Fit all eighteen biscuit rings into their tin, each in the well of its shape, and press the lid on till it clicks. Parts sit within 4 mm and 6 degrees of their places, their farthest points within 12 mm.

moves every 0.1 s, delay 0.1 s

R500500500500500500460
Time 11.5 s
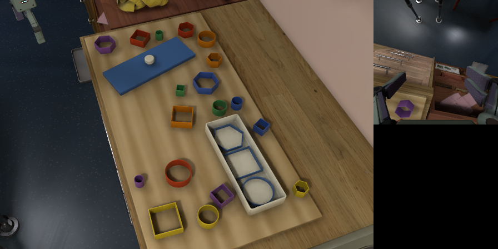C553 R390684474500600500444500583120e303642485

R507500495500499500460
R517500488500498500460
R528500481500497500460
R536500476500497500460e542491513
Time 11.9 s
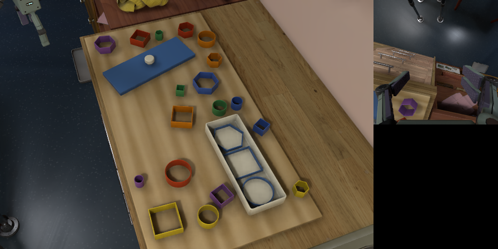C553 R395684471500600500442500582105e306641486

R541500473500497500460e551495515
R543501472500497500460e553495512
R542501472500497499460e555501510
R542500471500498499464e556503508
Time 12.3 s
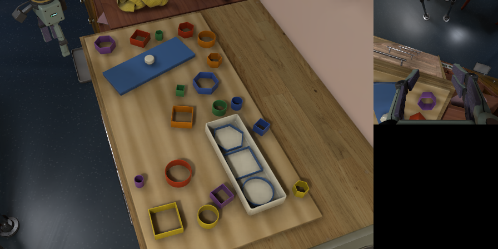C553 R413684459499600500438499579069e327637491

R542501472500497499500e558508505
R541501472500497499500e554503499
R538501474500497499500
R531499479500497499500e537497492
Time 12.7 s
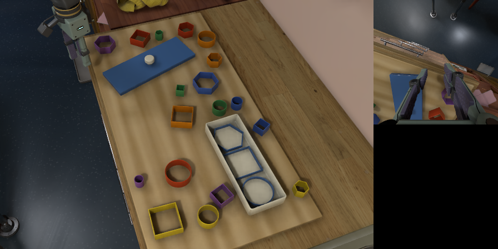C553 R433684445500600500435499576038e357637492

R519499487e524504496
hold
R501500500
hold
